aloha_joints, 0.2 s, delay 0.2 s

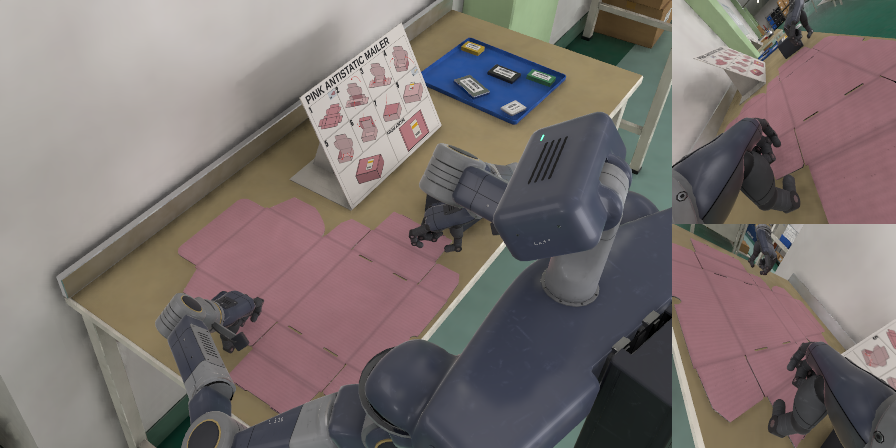R joints -1 85 125 78 -57 -86 -138, 503 -309 36, 10 12 -99, 66 73 16, 29, tips 16 16 107, 16 78 107, 6 44 75, -10 40 66, -21 39 60. L joints 36 59 -78 52 102 -59 -73, 590 136 22, 4 -15 -99, -31 94 -15, 29, tips 16 -17 107, 16 -77 107, 6 -44 74, -10 -40 66, -22 -39 59. Torso joints 592. Base. Camera -245 615 1241, 55 -47 -69, -65 -76 1
[0.623, 1.028, -1.359, 0.906, 1.787, -1.028, -1.267, 0.30, 0.016, -0.017, 0.107, 0.016, -0.077, 0.107, 0.006, -0.044, 0.074, -0.010, -0.040, 0.066, -0.022, -0.039, 0.059, -0.024, 1.486, 2.188, 1.355, -0.988, -1.509, -2.407, 0.31, 0.016, 0.016, 0.107, 0.016, 0.078, 0.107, 0.006, 0.044, 0.075, -0.010, 0.040, 0.066, -0.021, 0.039, 0.060, 0.592, 0.000, 0.000, 0.000]

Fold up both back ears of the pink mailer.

[0.623, 1.019, -1.348, 0.906, 1.774, -1.030, -1.267, 0.30, 0.016, -0.016, 0.107, 0.016, -0.077, 0.107, 0.006, -0.044, 0.074, -0.010, -0.041, 0.066, -0.021, -0.039, 0.060, -0.025, 1.441, 2.192, 1.327, -0.948, -1.493, -2.419, 0.31, 0.016, 0.017, 0.107, 0.016, 0.078, 0.108, 0.006, 0.044, 0.074, -0.010, 0.040, 0.066, -0.021, 0.039, 0.060, 0.593, 0.000, 0.000, 0.000]
